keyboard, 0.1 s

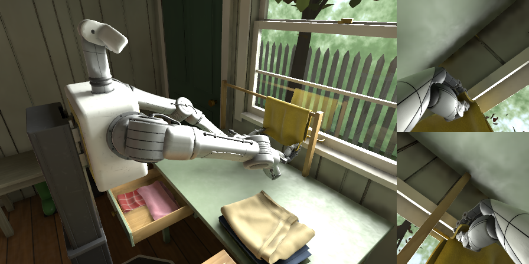R 489 639 1056, 72 -47 51, 38 88 27, 0, tips 19 51 132, 30 59 135, 7 60 135, -11 54 131. L 368 645 1240, 76 -47 45, -40 -88 -24, 0, tips 18 -48 132, 26 -63 136, 6 -59 135, -11 -55 132. Base. Camera 1598, -1 46 89, 100 2 0

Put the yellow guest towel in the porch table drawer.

R> a5 r3 s3 L> a5 r3 s3
